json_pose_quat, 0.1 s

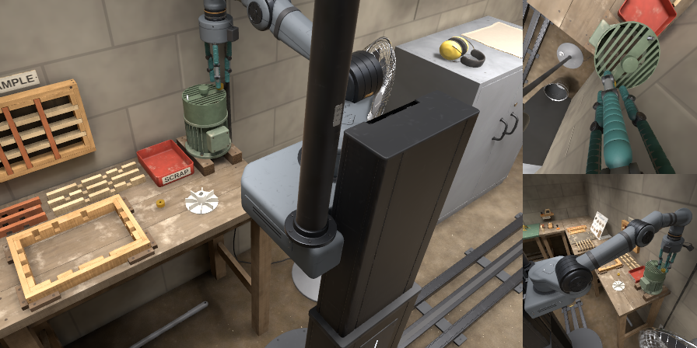R 669 -83 275, 0 0 -100, 14 99 0, 40. Base. Camera -424 538 915, 62 -45 -64, -58 -81 1
{"arm": {"position": [0.669, -0.083, 0.275], "rotation": [0.000, 0.069, 0.998, 0.000], "gripper": 0.040}, "base": [0.000, 0.000, 0.000]}

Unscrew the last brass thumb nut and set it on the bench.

{"arm": {"position": [0.669, -0.084, 0.257], "rotation": [0.003, 0.069, 0.998, -0.004], "gripper": 0.015}}
